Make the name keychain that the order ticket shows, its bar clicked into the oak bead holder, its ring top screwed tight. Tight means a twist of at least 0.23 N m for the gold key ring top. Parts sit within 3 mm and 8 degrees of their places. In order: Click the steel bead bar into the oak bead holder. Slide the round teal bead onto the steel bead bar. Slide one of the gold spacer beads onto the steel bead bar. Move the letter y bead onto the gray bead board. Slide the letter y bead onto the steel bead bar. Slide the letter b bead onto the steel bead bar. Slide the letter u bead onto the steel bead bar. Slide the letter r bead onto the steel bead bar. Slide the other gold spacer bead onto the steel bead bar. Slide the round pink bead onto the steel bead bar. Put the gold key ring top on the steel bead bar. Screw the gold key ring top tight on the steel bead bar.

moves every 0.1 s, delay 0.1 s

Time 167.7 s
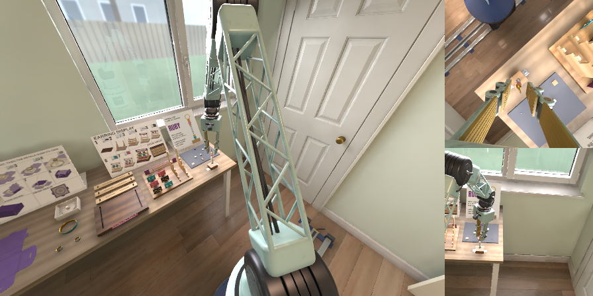C537 R480658453498600495401499515040e503487380

hold
hold
R501499500499500500480
R501500501
hold
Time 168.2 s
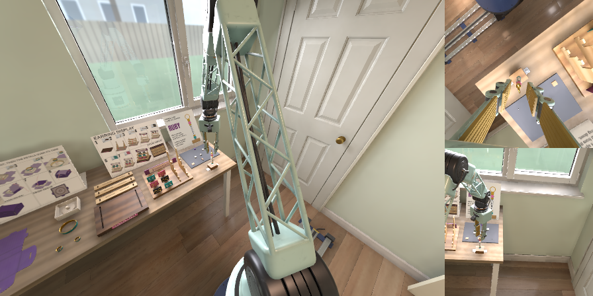C537 R480657452500600500400500510040e502485377

hold
hold
R500500500500500499480
hold
hold
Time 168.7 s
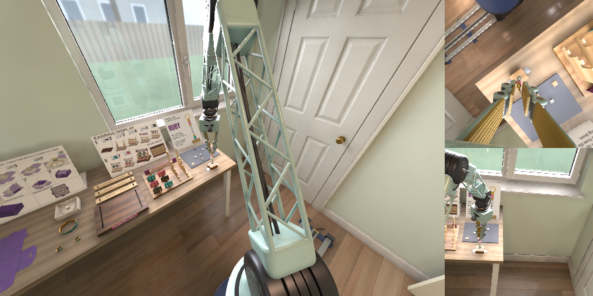C537 R480657453500600500400500510011e502485377

hold
hold
hold
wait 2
R500499500500510500500
R500499500500522500500
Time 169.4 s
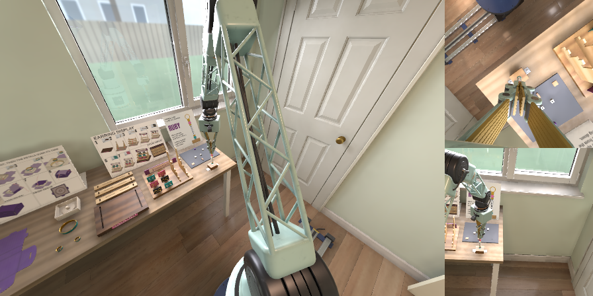C537 R480657453501600500400501510001e502485377

R500499500500533500500
R500499500500540500500
R500499500500543500500
R500499500500543500500
R500499500500542500500
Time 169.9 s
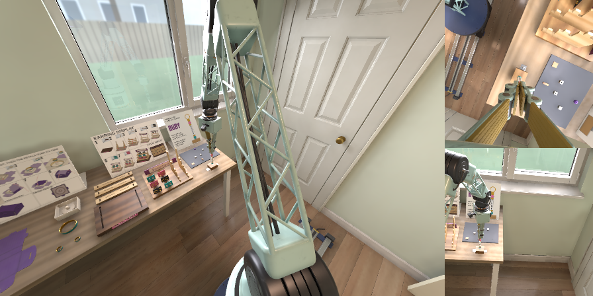C537 R480657453500600499423501564001e502485377

R500499500500542500500
R499499500500543499500
R499499500500543499500
R499499500500543500500
R500499501500543500500
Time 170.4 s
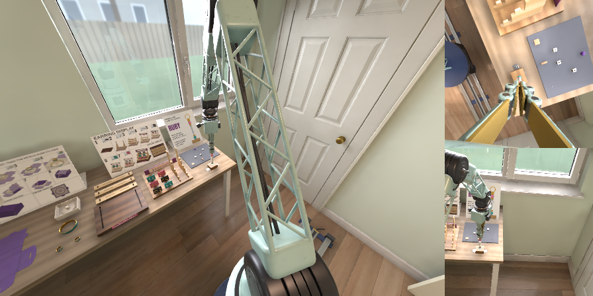C537 R480657453500600499490501599001e502485377

R499499501500543499500
R499499501500542499500
R499499501501542499500
R500499501500543500500
R499499501500543500500
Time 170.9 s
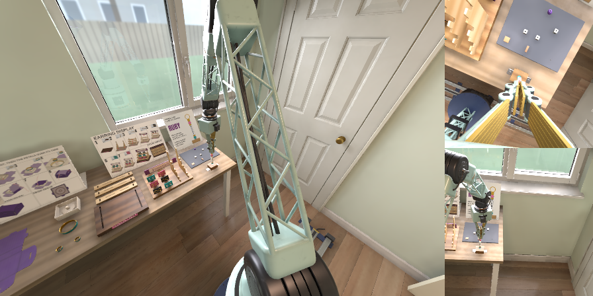C537 R480658452500600500562500578001e502485377

R500499501500543500500
R499499501500542499500
R500499502500543500500
R500499501500543500500
R500499501500543500500
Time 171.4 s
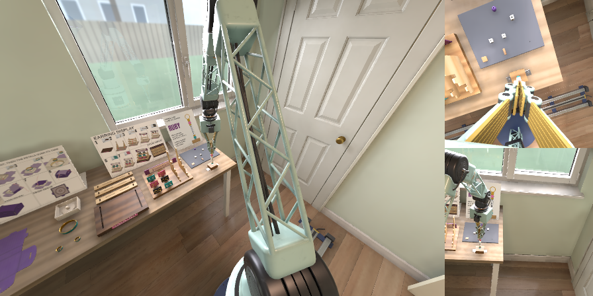C537 R480658452500600500599500512001e502485377

R500499501500542500500
R500499502500543500500
R500499501500543500500
R500499501500543499500
R501499501500542499500
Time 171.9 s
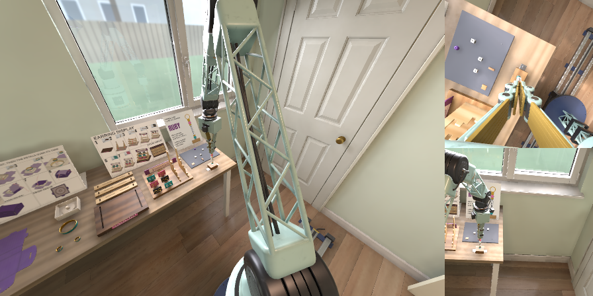C537 R480658452500600499579500438001e502485377

R501499501500543500500
R501499501501543500500
R501499501501543499500
R501499501500542499500
R501499501500543499500
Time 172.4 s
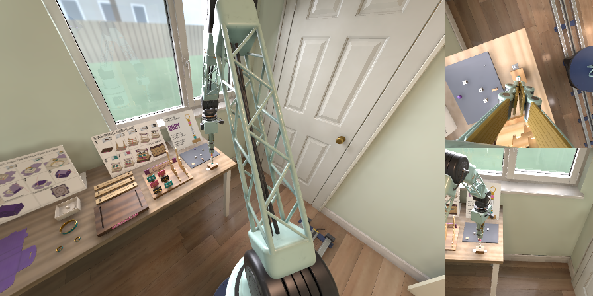C537 R480658453500600500513500401001e502485377

R501499500500543499500
R501499500500543499500
R501499500500542499500
R501499500500539499500
R501499500500534499500
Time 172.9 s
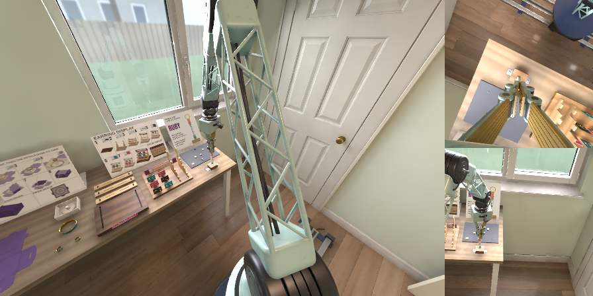C537 R480658453500600500439500420001e502485377

R501499500500524499500
R500499500500512499500
hold
hold
R501499500
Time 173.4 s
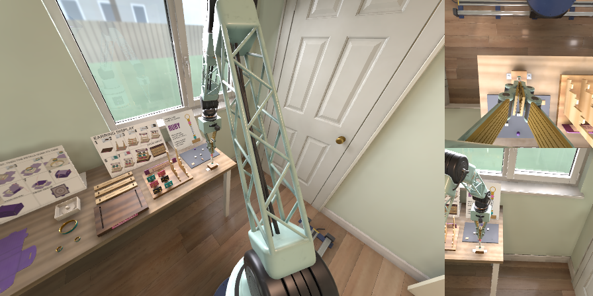C537 R480658453500600500415500447001e502485377

hold
hold
R501498500
hold
hold
R501498500499500500530
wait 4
